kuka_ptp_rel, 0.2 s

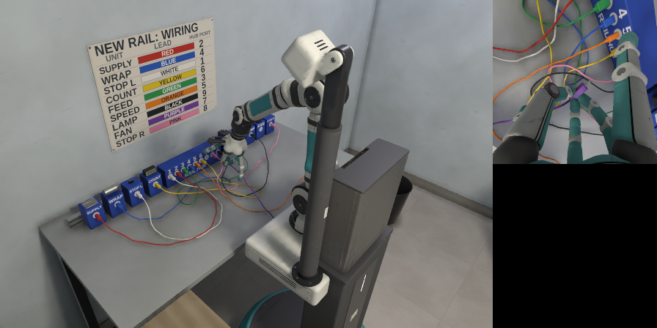R joints 8 -4 131 11 36 67, 499 -35 118, 32 6 -95, 13 -99 -2, 8, tips 0 -12 146, 98 -32 141, 8 11 146, -7 10 146, -89 -29 145. Torso joints 543. Base. Camera -408 812 969, 57 -60 -57, -72 -69 1

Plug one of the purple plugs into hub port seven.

PTP_REL {A1 2.39, A2 6.12, A3 -4.21, A4 2.69, A5 -4.36, A6 5.31}
GRIP(0.0)
